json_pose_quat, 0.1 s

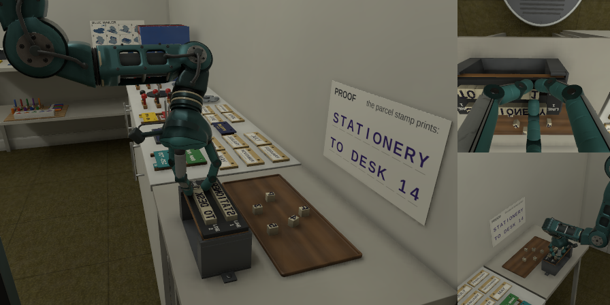R 343 -44 835, 2 0 -100, 48 88 1, 17, tips 0 -10 152, 9 5 152, -26 15 154. Base. Camera 236 -663 1173, 27 88 -39, 96 -29 0
{"arm": {"position": [0.343, -0.044, 0.835], "rotation": [0.012, 0.248, 0.969, 0.001], "gripper": 0.017, "thumb": [0.000, -0.010, 0.152], "index": [0.009, 0.005, 0.152], "middle": [-0.026, 0.015, 0.154]}, "base": [0.000, 0.000, 0.000]}

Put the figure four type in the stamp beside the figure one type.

{"arm": {"position": [0.344, -0.044, 0.845], "rotation": [0.012, 0.244, 0.970, 0.001], "gripper": 0.018, "index": [0.009, 0.006, 0.152], "middle": [-0.027, 0.016, 0.152]}}
